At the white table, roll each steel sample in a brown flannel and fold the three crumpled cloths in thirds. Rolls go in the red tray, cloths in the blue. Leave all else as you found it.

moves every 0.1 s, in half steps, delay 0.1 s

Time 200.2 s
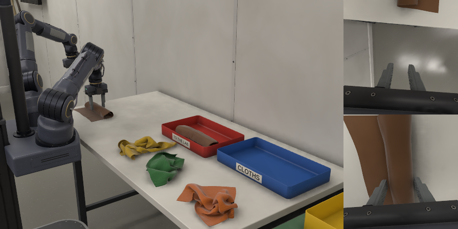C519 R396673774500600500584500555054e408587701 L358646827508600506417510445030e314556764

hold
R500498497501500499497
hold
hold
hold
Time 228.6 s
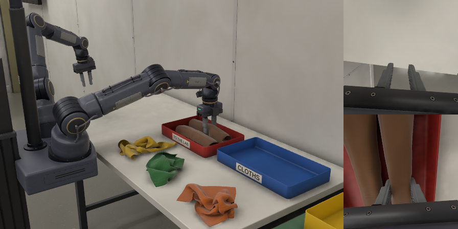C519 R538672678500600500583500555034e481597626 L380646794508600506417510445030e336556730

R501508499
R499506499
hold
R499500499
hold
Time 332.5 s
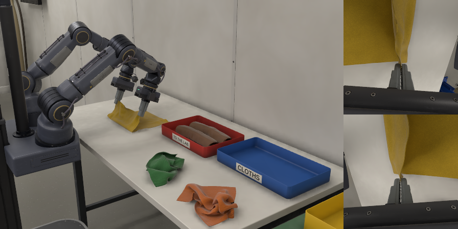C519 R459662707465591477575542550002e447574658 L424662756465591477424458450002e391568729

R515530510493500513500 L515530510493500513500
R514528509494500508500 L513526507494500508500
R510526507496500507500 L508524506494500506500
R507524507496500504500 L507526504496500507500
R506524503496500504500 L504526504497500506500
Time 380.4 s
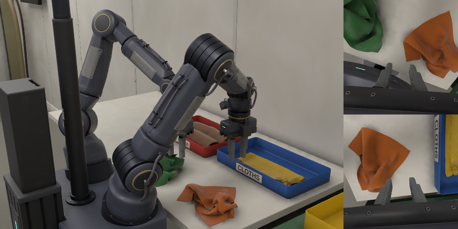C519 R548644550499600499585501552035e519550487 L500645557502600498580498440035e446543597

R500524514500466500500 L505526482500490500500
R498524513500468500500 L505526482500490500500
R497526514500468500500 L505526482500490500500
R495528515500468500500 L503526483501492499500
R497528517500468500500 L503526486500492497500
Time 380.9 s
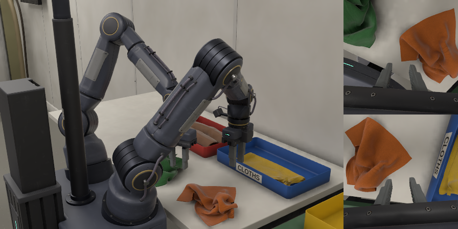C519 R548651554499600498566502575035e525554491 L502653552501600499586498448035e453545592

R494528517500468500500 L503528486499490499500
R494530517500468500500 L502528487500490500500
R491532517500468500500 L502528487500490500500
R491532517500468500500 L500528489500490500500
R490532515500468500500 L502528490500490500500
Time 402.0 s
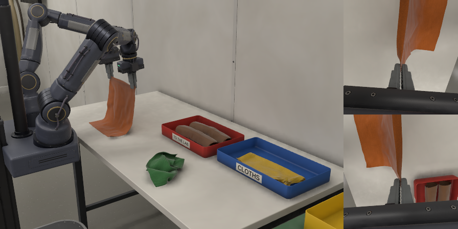C519 R453627702507600504583492555002e436555624 L420627752507600505417508445002e341547750

R535536522498500504500 L536536523497500503500
R535536522497500503500 L535536522498500504500
R535538522496500504500 L533538523497500506500
R532538522497500506500 L532538522
R531538520498500504500 L531538520497500503500
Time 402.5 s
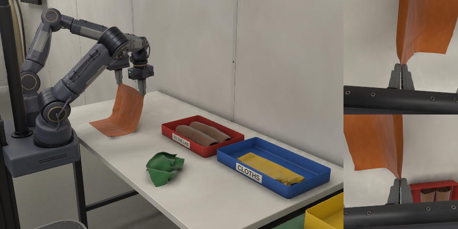C519 R463636708503600502583497555002e444563632 L430636758502600502417503444002e354554755

R529538519497500503500 L529538519498500504500
R528536518497500503500 L526536519498500504500
R526536519 L525536518497500503500
R524534516500500503500 L524534516
R522532515500500503500 L524534516499500501500
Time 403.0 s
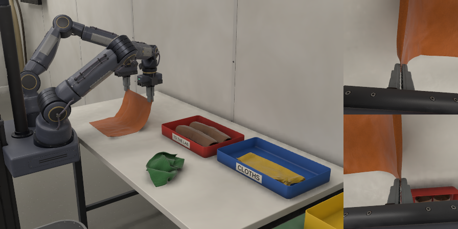C519 R471647714499600499583501555002e450571641 L438647764499600499417499445002e364562759

R524532513499500501500 L522532515500500503500
R522532515499500501500 L521532513498500504500
R519532515497500503500 L520532512
R518530513e515540524 L518530513499500501500
R518530510497500503500e514540523 L518530513499500501500
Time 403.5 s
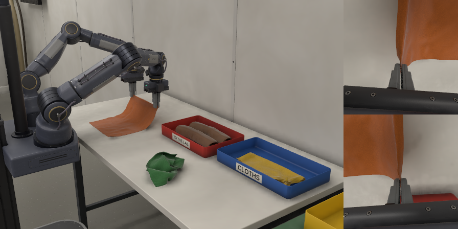C519 R477656718497600498583504555002e453579647 L444656768496600498417496444002e373570761

R518530510 L518528513497500503500
R517530512498500504500 L517530512498500504500
R517528512498500504500 L515528510498500504500
R515526510497500503500 L517528509498500504500
R513524507497500503500 L514524509497500503500
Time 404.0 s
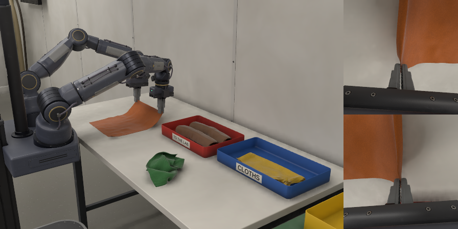C519 R482664721493600496583508555002e456589653 L449664771493600496417492445002e380579762

R507514504 L507514504
L501504501
R499498499
hold
hold
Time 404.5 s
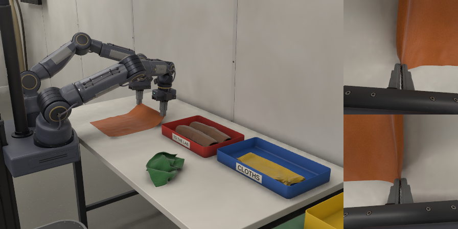C519 R484667723492600494583510555002e456592657 L451667773492600495417490445002e383584762

hold
R497492497503500494500 L497492497503500497500
R494484494506500492500 L494486494506500492500
R492480491509500489500 L492480491509500489500
R489482491509500489500 L489480491507500487500
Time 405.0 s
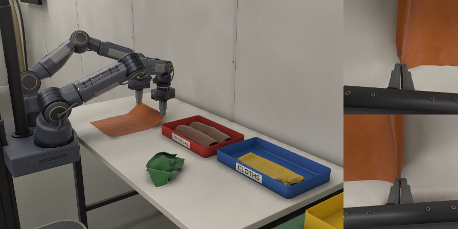C519 R484666722496600497583505555002e456590654 L451666772496600497417495445002e381581762

R485482490507500487500 L485480490507500487500
R482480487509500486500 L480480488509500486500e460462502
R478476483510500485500 L476478484510500485500
R474476481510500485500 L474478481510500485500
R471482481510500485500 L471480481510500485500
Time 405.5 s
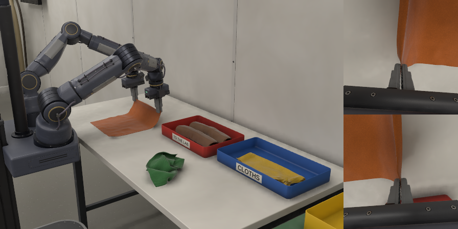C519 R480661719509599506583490555002e454579645 L447661769508599506417510445002e372570762

R471488481510500485500 L471486481510502485500
R471492481510500485500 L471492481510500485500
R469496480510500485500 L471498481512500483500
R469500480510500485500 L468500481512500483500
R468502478512500483500e478470477 L467500479512500483500
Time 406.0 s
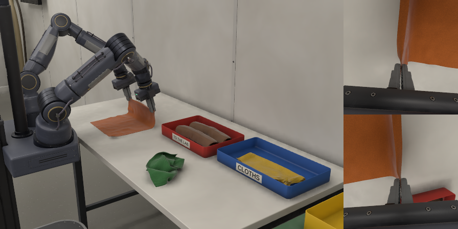C519 R472659714523596515580473553002e448568636 L439659764523596515420527447002e361559757

R468502478512500483500e476472481 L468502478512500483500
R469504480512500483500e475474488 L469504480510500485500
R471506481510500485500e477476497 L471506481510500485500
R471510481509500483500e480480502 L471510481510500485500
R471516481509500483500 L472516482510500485500
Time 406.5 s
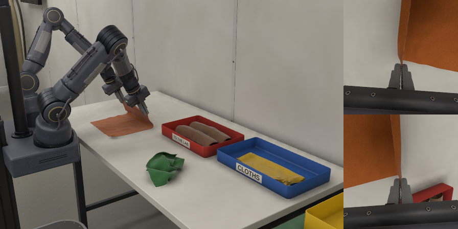C519 R465660709536590524575456550002e442561632 L431660759537590524425544450002e356551749

R471522481510500485500 L472522482510500485500
R475524482510500485500 L473524484510500485500
R481524485510500485500 L478524485510498485500
R480524488509500486500 L480524488509498486500
R482524490507500490500 L485524490507500487500
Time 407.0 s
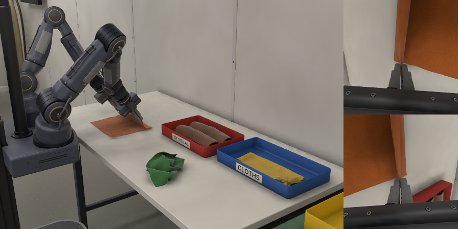C519 R458666705548581532568442545002e440559635 L425666755548582532432558455002e359549743

R485524490507500490500 L486524488506500489500
R486524491507500490500 L487524490506500489500
R487526493507502490500 L490524493509500489500
R492524494506502489500 L492524494507500490500
R496516496504500493500 L493516496504500493500
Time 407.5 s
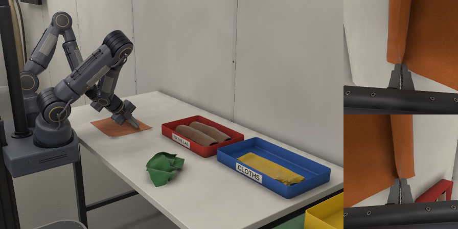C519 R455673703555575537562434541002e446566639 L422673752555575537438567459002e365557751

R497504497
L499498499
hold
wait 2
R499498501
hold
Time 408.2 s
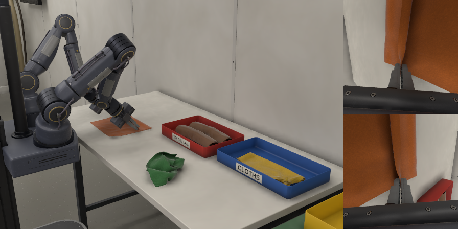C519 R454674702557573538561432540002e448569641 L421674752557573538439568459002e367560753

L499498501
hold
hold
L499498499
R499496499500500500521 L499496499500500500521
R499494499 L499494499
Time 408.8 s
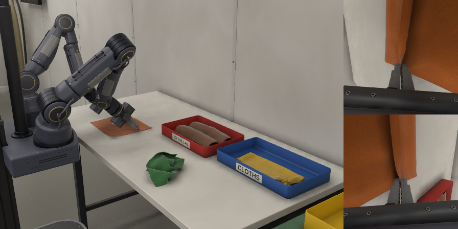C519 R454674703557573538561432540002e448569641 L421674752557573538439568459002e367560753

R497492500 L499494499
hold
R496498498 L494498497
R492498494 L490496493
R483494488 L485494490
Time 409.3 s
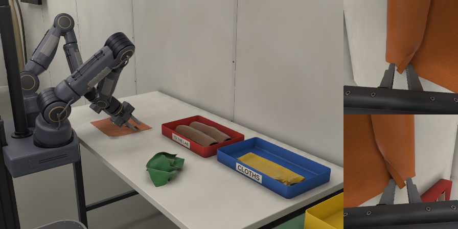C519 R454673703557573538561432541023e447568641 L421673752557573538439568459023e366559752

R476490484 L478490485
R474488481 L473488484
R475488482 L474488481
R478486485494500506511 L476486484496500507511
R478484488487500518500 L481484485488500520500
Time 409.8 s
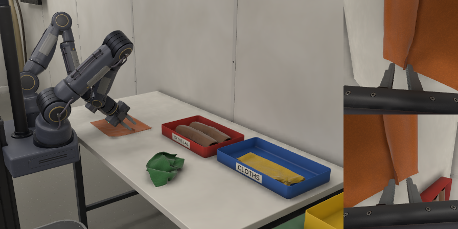C519 R449671699557573538561432541023e446566640 L416671749557573538439568460023e364557751

R478480491482500525500 L483482483484500527500
R479478495484500527500 L488480479484500527500
R480480497485500525500 L492478480484500524500
R480482497484500524500 L495480480483500522500
R480488497485500522500 L492486480483500522500
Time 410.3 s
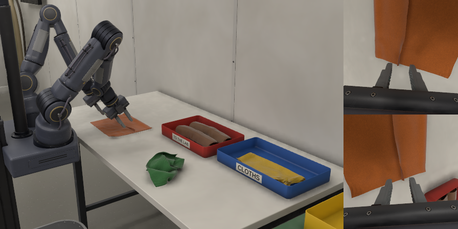C519 R444667697541587527573451548034e436556633 L412667744540587528427549452034e354547741

R477492497485500522500 L488492479484500524500
R473496492487500521500 L482498476485500522500
R469500488487500521500 L478502474487500521500
R465502484487500521500 L474502470488500520500
R464502482487500518500 L471502470487500518500
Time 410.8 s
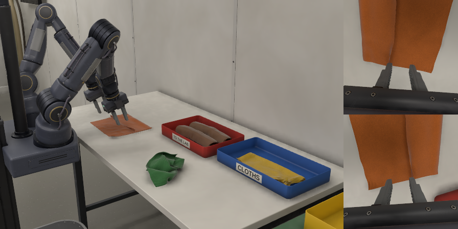C519 R438665696523596515580473553034e435555630 L409665739523596515420527447034e350546742

R459502481487500518500 L467502468487500518500
R458502479487500518500 L464502468488500520500
R457502478488500520500 L463504467488500520500
R462502481490500515500 L470504471490500515500
R478502488494500508500 L481502483494500508500
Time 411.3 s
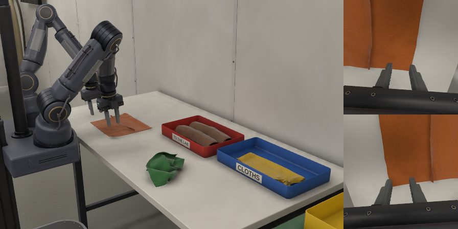C519 R428665691506600504583493555034e438557630 L401665730506600504417507445034e350547746

hold
hold
hold
R499516499 L500514500
R499532499 L500530500
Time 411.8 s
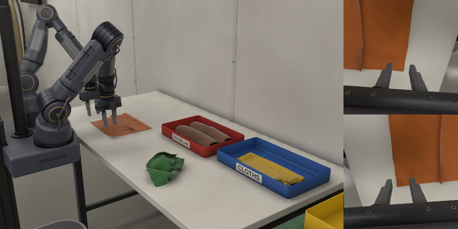C519 R425666689502600502583497556034e438557630 L399666728502600502417503445034e350548746

R499536499 L499536499
R499532499 L499534499
R497526500 L499528499
R499524499 L499524501500500500500
R499518499 L497518500
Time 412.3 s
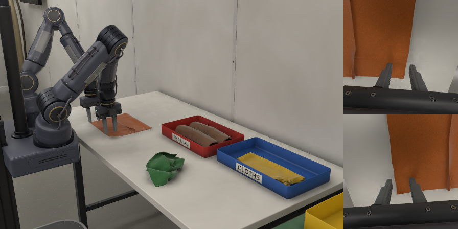C519 R425675689502600502583497556034e441561635 L399675728502600502417503445034e358551747

R499514499 L500514500
R499510501 L499510499
R499508501 L499508499
L499504499
R499502499
